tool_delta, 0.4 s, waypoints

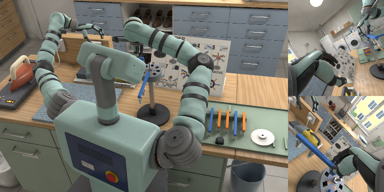R -69 651 1061, -6 100 -2, 26 4 97, 6, tips 13 31 104, 20 50 105, 5 50 105. L -284 664 1267, 49 84 -23, -87 43 -25, 48, tips 13 -9 104, 18 -70 105, 3 -70 105. Base. Camera 1879, -4 64 77, 100 7 0

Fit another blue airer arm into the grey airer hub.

R499501514500501500494t503519492i498489496m500491496 L500499500500500500501t500500500i500500500m500500500 B500500500
